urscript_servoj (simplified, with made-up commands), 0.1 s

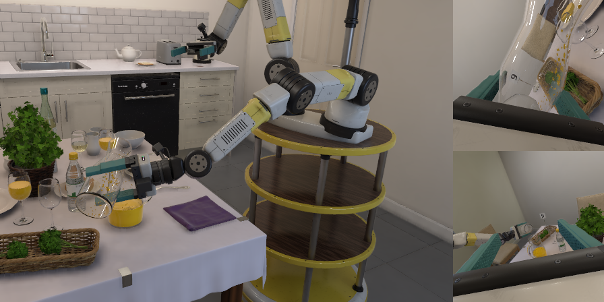R joints 70 4 -11 140 79 90 34, 380 -389 467, 94 32 -7, 31 -94 -11, 110. L joints -1 81 12 48 120 29 -45, 977 -90 200, 80 -57 -19, -32 -15 -94, 88. Camera 1508 781 656, -72 -61 -33, -66 75 6
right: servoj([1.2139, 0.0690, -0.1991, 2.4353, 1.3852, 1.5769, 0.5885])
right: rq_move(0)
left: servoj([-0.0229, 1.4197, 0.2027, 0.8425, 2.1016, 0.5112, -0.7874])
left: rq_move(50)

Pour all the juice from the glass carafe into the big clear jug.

left: servoj([0.0061, 1.3870, 0.2486, 0.9245, 2.0788, 0.4541, -0.6188])
left: rq_move(73)
